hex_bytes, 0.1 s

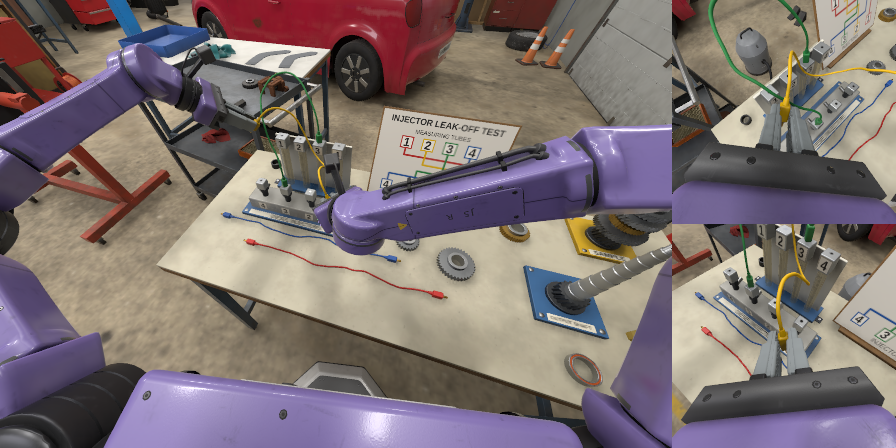R -13 383 360, -23 61 76, 86 -23 45, 14. L -220 299 555, 63 66 42, 37 22 -90, 14. Base. Camera 585, 0 79 61, 100 0 0

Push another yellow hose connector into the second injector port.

83A7F98C37FC8C3896FFF82A7F88C37F68C476BFFF800800800
